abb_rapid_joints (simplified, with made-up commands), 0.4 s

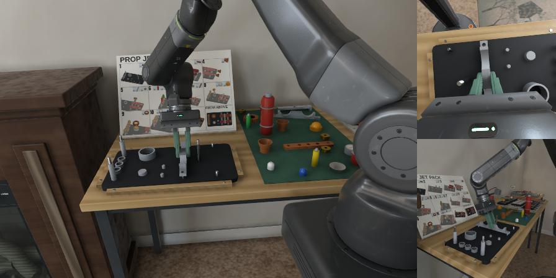R joints -39 56 73 18 70 -146, 446 316 843, -41 3 -91, 7 100 0, 17. Torso joints 471. Camera -235 312 1229, 89 -9 -45, -13 -99 -4
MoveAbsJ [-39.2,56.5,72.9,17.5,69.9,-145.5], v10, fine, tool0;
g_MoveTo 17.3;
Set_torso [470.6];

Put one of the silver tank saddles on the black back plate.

MoveAbsJ [-39.3,57.6,72.9,17.5,68.8,-145.8], v30, fine, tool0;
g_MoveTo 0.3;
